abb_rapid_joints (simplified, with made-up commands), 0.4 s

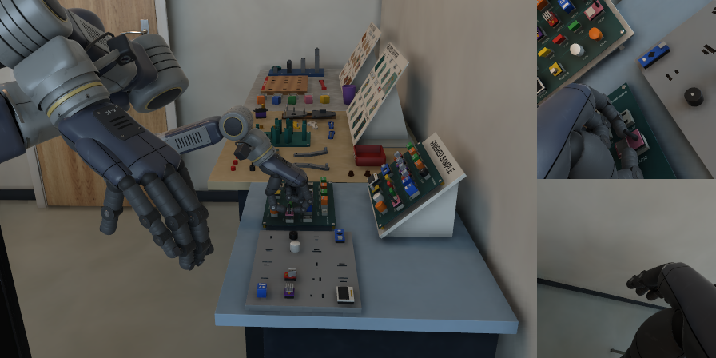R joints -46 100 52 126 -88 -97 -61, 369 -291 1099, 0 0 -100, 94 -34 0, 96, tips 15 -12 123, 21 106 124, 4 106 125, -13 107 122, -28 104 102. L joints 89 35 -80 106 39 -70 3, 461 327 824, 3 -7 -100, -100 1 -3, 5, tips 18 -32 106, 18 -60 108, 6 -45 63, -10 -42 56, -22 -42 51. Torso joints 541. Base. Camera 546 -759 1355, -11 92 -38, 99 11 -3
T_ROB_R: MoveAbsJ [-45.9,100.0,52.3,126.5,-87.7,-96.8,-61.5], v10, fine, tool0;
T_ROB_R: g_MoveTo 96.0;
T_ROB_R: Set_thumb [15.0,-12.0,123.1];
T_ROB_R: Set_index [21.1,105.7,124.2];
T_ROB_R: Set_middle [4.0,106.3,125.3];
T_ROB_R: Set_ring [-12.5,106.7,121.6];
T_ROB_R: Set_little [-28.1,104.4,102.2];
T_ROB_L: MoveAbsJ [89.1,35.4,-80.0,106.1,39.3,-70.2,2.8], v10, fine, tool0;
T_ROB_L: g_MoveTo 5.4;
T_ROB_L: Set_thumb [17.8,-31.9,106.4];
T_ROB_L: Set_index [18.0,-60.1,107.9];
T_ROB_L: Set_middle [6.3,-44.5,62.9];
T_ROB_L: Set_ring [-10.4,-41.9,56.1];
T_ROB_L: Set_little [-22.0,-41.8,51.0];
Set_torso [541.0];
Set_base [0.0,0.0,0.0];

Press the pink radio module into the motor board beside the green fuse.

T_ROB_R: MoveAbsJ [-45.9,100.0,52.3,126.3,-87.7,-96.8,-61.4], v10, fine, tool0;
T_ROB_L: MoveAbsJ [88.8,35.6,-79.8,106.1,39.3,-70.5,3.0], v10, fine, tool0;
T_ROB_L: g_MoveTo 0.0;
T_ROB_L: Set_thumb [18.1,-38.5,103.0];
T_ROB_L: Set_index [19.4,-50.7,103.3];
T_ROB_L: Set_middle [6.3,-44.5,63.6];
T_ROB_L: Set_ring [-10.6,-42.2,55.9];
T_ROB_L: Set_little [-21.5,-41.3,51.6];
